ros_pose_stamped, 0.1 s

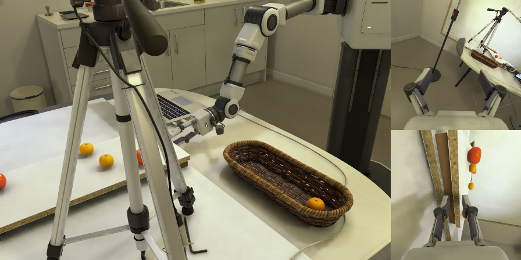R 644 -735 62, 66 -71 -26, 17 -19 97, 28. L 581 326 189, 78 -62 -13, -53 -75 41, 96. Camera 1636 -461 612, -87 -18 -45, -18 98 -4
right_pose: {position: {x: 0.6445, y: -0.7346, z: 0.0617}, orientation: {x: 0.739, y: 0.288, z: 0.224, w: 0.567}}
right_gripper: {position: 0.0280}
left_pose: {position: {x: 0.5806, y: 0.3263, z: 0.1889}, orientation: {x: 0.745, y: -0.093, z: 0.564, w: 0.344}}
left_gripper: {position: 0.0960}

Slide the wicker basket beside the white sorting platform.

right_pose: {position: {x: 0.6484, y: -0.7382, z: 0.0614}, orientation: {x: 0.738, y: 0.289, z: 0.224, w: 0.567}}
left_pose: {position: {x: 0.5805, y: 0.3261, z: 0.1890}, orientation: {x: 0.745, y: -0.093, z: 0.564, w: 0.344}}
